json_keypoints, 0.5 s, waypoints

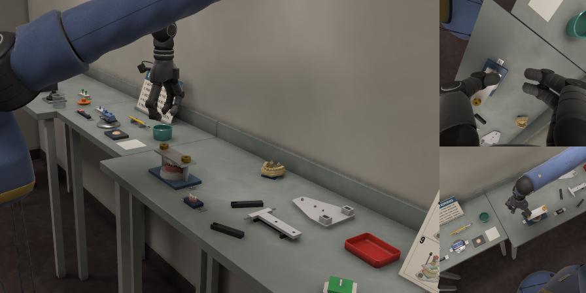R 604 -165 974, 0 0 -100, 96 26 0, 42, tips 0 -35 162, 15 29 159, -15 29 159. Camera -434 -1225 1413, 73 59 -34, 64 -77 4
{"arm": {"points": [603.7, -165.0, 1093.8, 574.4, -173.5, 973.7, 634.0, -157.2, 973.9], "thumb": [0.0, -34.8, 161.9], "index": [15.2, 29.5, 159.5], "middle": [-15.2, 29.5, 159.5]}}

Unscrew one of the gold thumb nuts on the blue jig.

{"arm": {"points": [558.5, -258.3, 1093.6, 528.2, -261.9, 973.5, 589.8, -255.5, 973.8], "thumb": [0.0, -33.8, 158.7], "index": [15.2, 30.7, 160.5], "middle": [-15.2, 30.7, 160.5]}}
